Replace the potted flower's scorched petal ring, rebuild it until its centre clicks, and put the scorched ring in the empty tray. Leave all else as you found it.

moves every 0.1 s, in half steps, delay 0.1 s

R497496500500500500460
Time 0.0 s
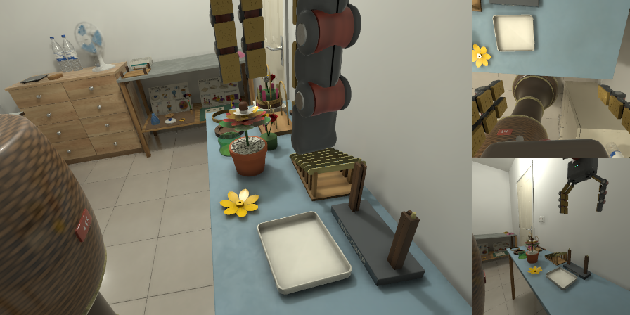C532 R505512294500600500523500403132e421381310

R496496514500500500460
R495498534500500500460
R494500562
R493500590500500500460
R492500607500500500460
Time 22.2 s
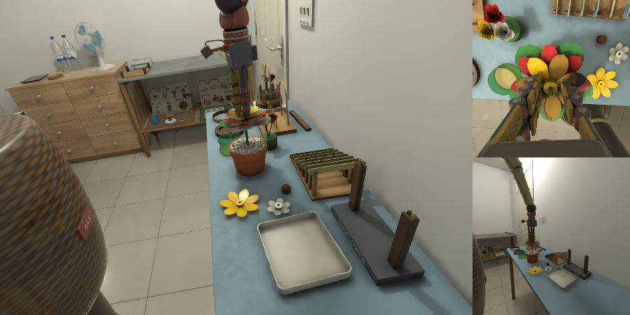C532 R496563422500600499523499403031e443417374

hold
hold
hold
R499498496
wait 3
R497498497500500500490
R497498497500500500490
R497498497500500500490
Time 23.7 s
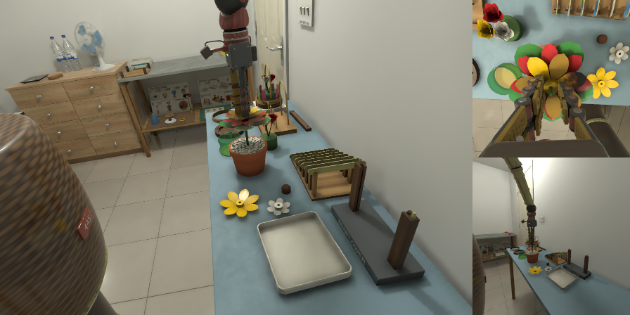C532 R496564422500600500523500403021e443417374

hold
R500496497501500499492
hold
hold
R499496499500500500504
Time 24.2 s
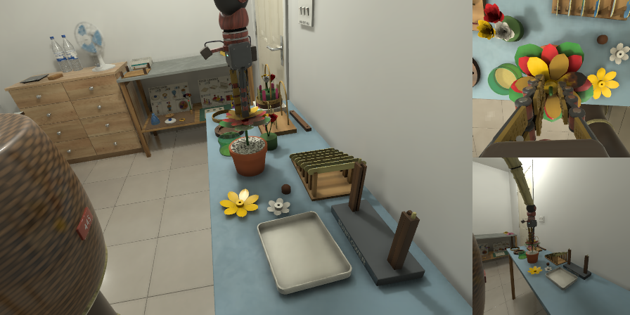C532 R496564422500600500523500403020e443417374

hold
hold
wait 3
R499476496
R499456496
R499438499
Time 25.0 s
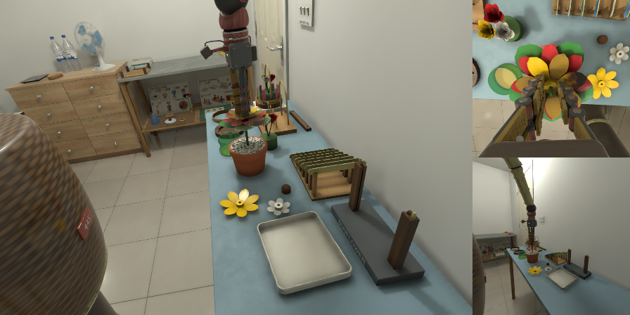C532 R496561422500600500523500403020e441414373

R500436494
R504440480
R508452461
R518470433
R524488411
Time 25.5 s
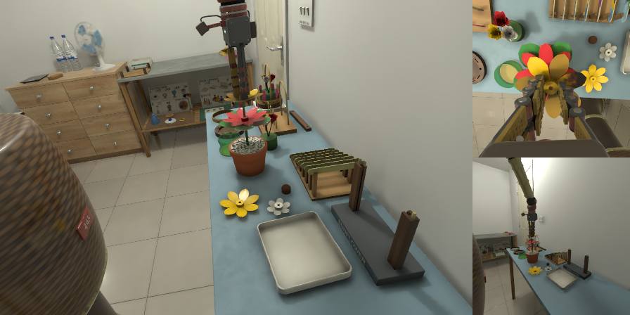C532 R498548417500600500523500403020e439406366

R527510395
R528522394
R527532392
R528534397
R525540399
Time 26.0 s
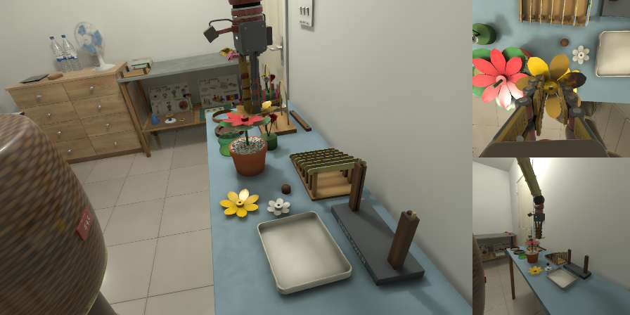C532 R506553391500600501523501403020e445406354

R523546401
R525550402
R523552403
R523556406
R523560409
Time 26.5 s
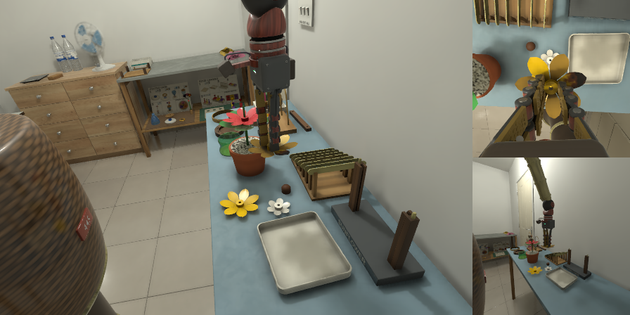C532 R513566366499600500523501403020e455413343

R523566412
R521570416
R519576423
R518582430
R516590443
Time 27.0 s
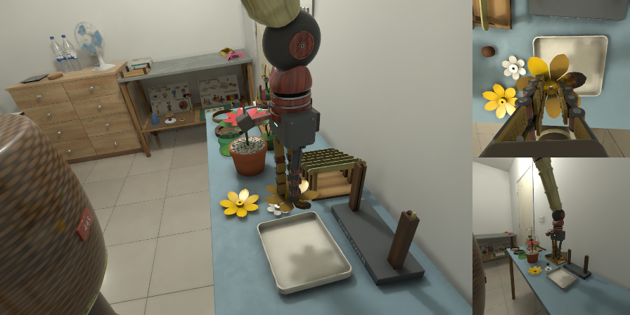C532 R519585345499600500523500403020e467427334

R511594455
R504586475
R499570490
R499544501
R497526503
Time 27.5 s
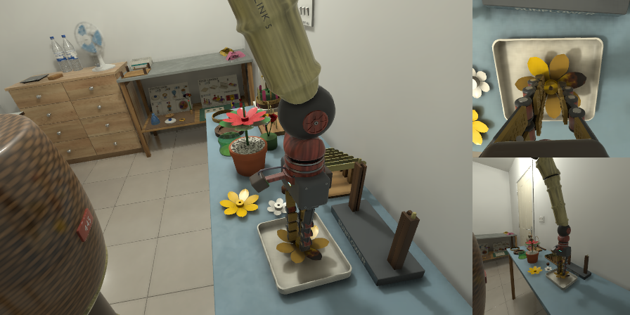C532 R521605337499600500523500403020e474442331

R499510501
hold
hold
hold
hold
hold
